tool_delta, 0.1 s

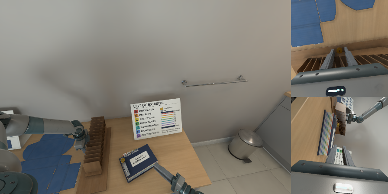R 65 750 315, -76 5 65, -4 -100 3, 24. L -421 820 454, 0 100 0, -17 0 99, 42. Base. Camera 852, 0 59 81, 100 0 0

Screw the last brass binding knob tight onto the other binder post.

R500500500 L500500509500500500500 B500500500
